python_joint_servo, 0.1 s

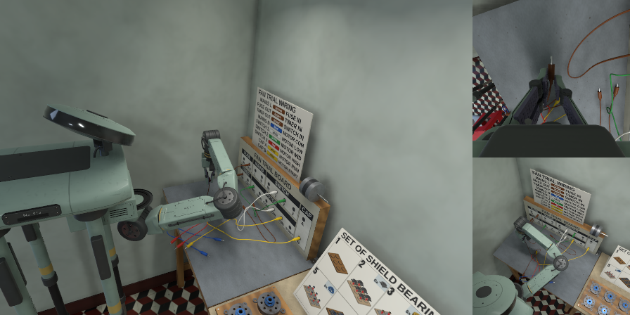R joints 30 105 -66 109 -68 100 -169, 603 221 128, 3 12 -99, 96 -27 0, 11. Torso joints 529. Base. Camera 185 -874 867, 40 79 -46, 90 -42 7
arm.servo_j([0.531, 1.836, -1.147, 1.910, -1.184, 1.740, -2.951])
arm.gripper.move(0.011)
torso.move(0.529)
base.move(0.000, 0.000, 0.000)

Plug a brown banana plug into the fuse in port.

arm.gripper.move(0.001)
